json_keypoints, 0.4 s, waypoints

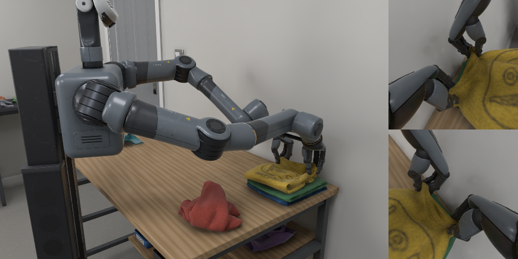R 761 -64 859, 3 3 -100, 71 70 4, 1, tips 14 35 124, 24 51 125, 6 53 127, -13 48 121. L 707 52 853, -1 0 -100, -99 10 1, 2, tips 16 -36 123, 24 -57 125, 6 -53 127, -13 -48 121. Base. Camera 187 -1064 1335, 15 95 -29, 99 -17 -2
{"right": {"points": [757.8, -67.1, 979.3, 753.8, -71.3, 859.0, 768.5, -56.8, 859.8], "thumb": [13.9, 35.1, 123.5], "index": [23.8, 51.0, 125.1], "middle": [5.6, 53.4, 126.8], "ring": [-12.6, 47.5, 120.9]}, "left": {"points": [707.8, 51.6, 972.8, 695.7, 52.7, 852.9, 717.9, 50.4, 852.7], "thumb": [16.0, -36.0, 123.4], "index": [24.4, -56.9, 125.1], "middle": [5.6, -52.7, 126.9], "ring": [-12.6, -47.8, 121.2]}, "base": [0.0, 0.0, 0.000]}

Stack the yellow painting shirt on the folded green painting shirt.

{"right": {"points": [762.6, -65.0, 967.3, 758.3, -69.8, 847.1, 772.5, -55.7, 847.7], "thumb": [23.4, 78.0, 100.0], "index": [21.8, 23.7, 111.0], "middle": [5.6, 35.8, 116.9]}, "left": {"points": [711.9, 52.9, 960.8, 701.1, 53.9, 840.9, 721.0, 51.8, 840.7], "thumb": [23.1, -76.1, 101.3], "index": [22.3, -32.3, 112.6], "middle": [5.6, -35.1, 116.8]}}
